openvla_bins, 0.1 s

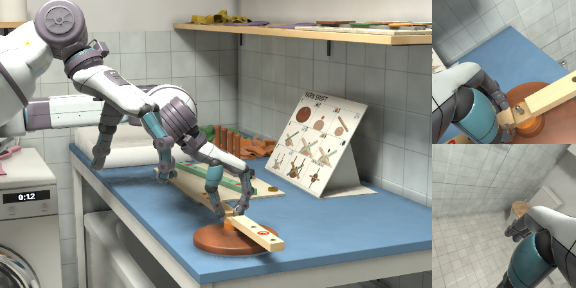R -140 35 1193, 1 98 19, 87 8 -49, 119, tips 21 -14 152, 30 130 154, 6 130 155. L 33 153 1704, 6 99 16, -93 11 -35, 26, tips 22 -34 153, 31 -80 155, 6 -81 154. Camera 547, -1 -98 -19

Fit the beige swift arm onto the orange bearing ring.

128 128 128 128 128 128 255 128 128 128 128 128 128 128 128 128 128 128 128 128 128 128 23 126 139 133 128 120 132 128 124 130
